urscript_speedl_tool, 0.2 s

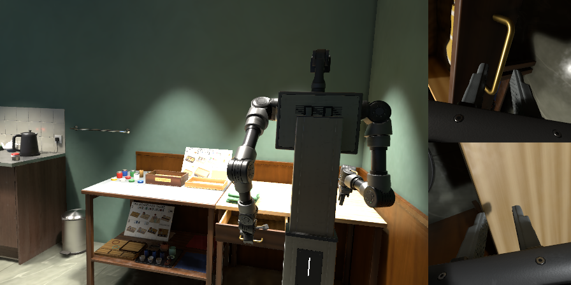R 763 517 1692, 4 92 38, 23 -38 90, 34. L 218 681 1515, 18 65 74, -13 76 -64, 30. Base. Camera 1423, 0 12 99, 100 -3 0

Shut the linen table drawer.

speedl(in_tool([0.000, 0.000, 0.000, 0.00, 0.00, 0.00]), a=5) # right
rq_move(177) # right
speedl(in_tool([-0.001, 0.008, 0.009, 0.03, 0.01, 0.06]), a=5) # left
rq_move(184) # left
set_base([0.000, 0.000, 0.00])
